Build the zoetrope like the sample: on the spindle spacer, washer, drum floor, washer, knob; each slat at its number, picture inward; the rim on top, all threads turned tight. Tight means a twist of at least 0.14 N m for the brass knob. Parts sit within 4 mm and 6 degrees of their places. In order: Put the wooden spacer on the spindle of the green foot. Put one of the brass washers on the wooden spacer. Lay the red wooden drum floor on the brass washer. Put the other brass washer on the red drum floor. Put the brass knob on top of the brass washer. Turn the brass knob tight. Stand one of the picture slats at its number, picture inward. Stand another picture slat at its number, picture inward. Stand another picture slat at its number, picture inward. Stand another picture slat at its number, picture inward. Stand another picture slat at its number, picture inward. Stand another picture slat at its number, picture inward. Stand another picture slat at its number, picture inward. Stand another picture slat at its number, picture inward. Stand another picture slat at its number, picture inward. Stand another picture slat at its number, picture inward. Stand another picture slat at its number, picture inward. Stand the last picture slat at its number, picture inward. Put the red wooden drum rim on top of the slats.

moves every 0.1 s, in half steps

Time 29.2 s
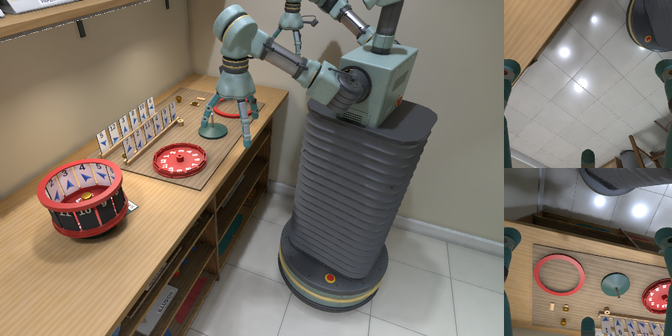C538 R541603582500600500438500421142t500418647i571541647m429541647e586562632 L494605433500600500562500579142t500582647i571459647m429459647e494564500

R504498500 L504496500
B501501502
B503503509
R502498500 L502498500 B506506518
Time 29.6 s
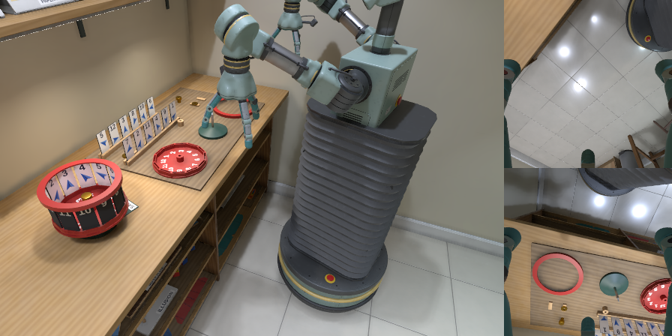C538 R539603580500600500440500420142t500418647i571541647m429541647e584562631 L495604431500600500560500580142t500582647i571459647m429459647e493564499

B510510527
B513514536
B515517544
B517519551
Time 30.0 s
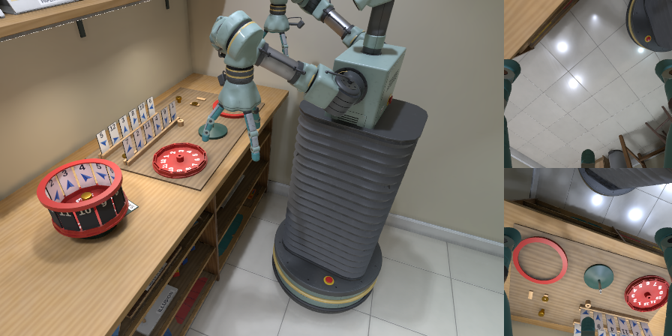C538 R524603569500600500449500414142t500418647i571541647m429541647e565562626 L497605416500600500551500586142t500582647i571459647m429459647e489564485

B520522558
B522525564
B523527570
B524528574
